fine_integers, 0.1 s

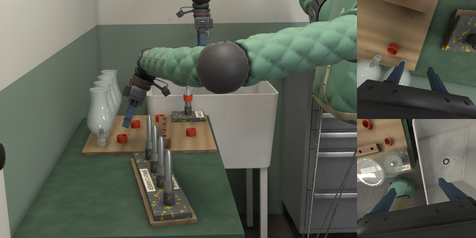R 525 -439 281, 0 0 -100, 0 -100 0, 110. L 805 11 111, 39 0 -92, 1 100 1, 58. Base. Camera 706 1568 553, -4 -96 -27, -100 5 -1
52546,-43914,28106,-31388,-26,45,11000,80521,1120,11124,127,27426,93,5840,0,0,0

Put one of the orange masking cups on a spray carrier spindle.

52543,-43887,28114,-31379,-27,39,11000,81793,-3648,9148,103,27266,-20,5840,5,-2,1
